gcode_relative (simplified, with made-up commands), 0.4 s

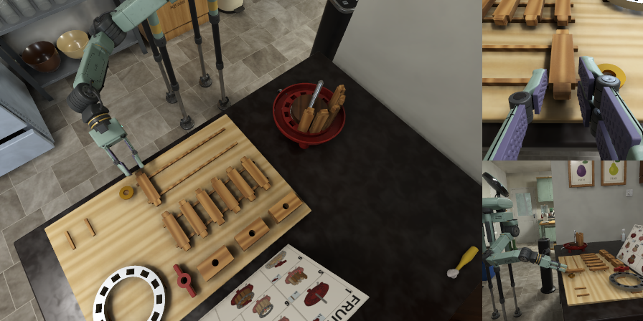R 694 -468 820, 91 9 -41, 10 -100 0, 31. Base. Camera 1126 -355 1551, -34 22 -91, 53 85 0

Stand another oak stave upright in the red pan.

G91 G1 X4.2 Y0.4 Z-16.4
